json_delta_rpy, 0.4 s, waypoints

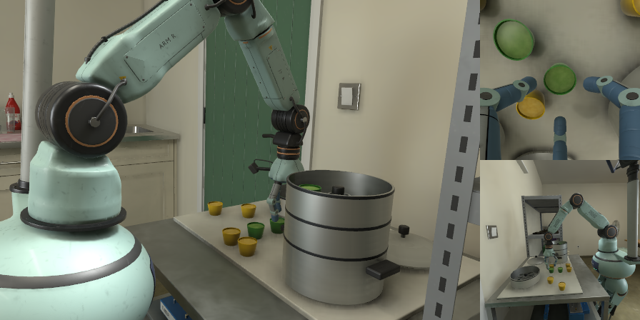R 490 65 68, 0 0 -100, 96 27 0, 67, tips 0 -42 147, 36 21 146, -36 21 147. Base. Camera -121 -662 394, 53 83 -19, 85 -53 3

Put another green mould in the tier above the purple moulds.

{"arm": {"position": {"x": -1.0, "y": 0.6, "z": -23.9}, "rotation": {"roll": 0.0, "pitch": 0.1, "yaw": 0.0}, "thumb": {"thumb_x": 0.0, "thumb_y": -0.5, "thumb_z": 0.1}, "index": {"index_x": 0.4, "index_y": 0.6, "index_z": 0.5}, "middle": {"middle_x": 0.3, "middle_y": -0.1, "middle_z": 0.0}}, "base": {"forward": -0.1, "left": 0.1, "turn_left": 0.0}}
